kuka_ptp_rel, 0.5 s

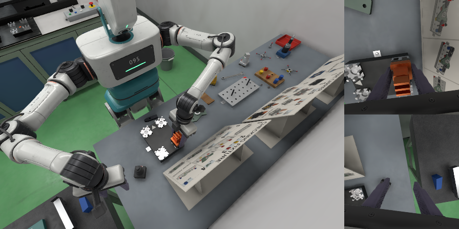R joints 98 51 -84 85 -86 103 -126, 510 -319 1000, 0 0 -100, -33 -94 0, 66. L joints 101 19 -107 95 -77 67 -17, 447 5 887, 0 -17 -98, 100 1 0, 51. Torso joints 333. Base. Camera 720 -208 1630, -46 31 -83, 59 80 -2

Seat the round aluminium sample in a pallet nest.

L: PTP_REL {A1 -0.05, A2 0.14, A3 -0.01, A4 0.15, A5 -0.16, A6 -0.31, A7 0.02}
L: GRIP(65.9)
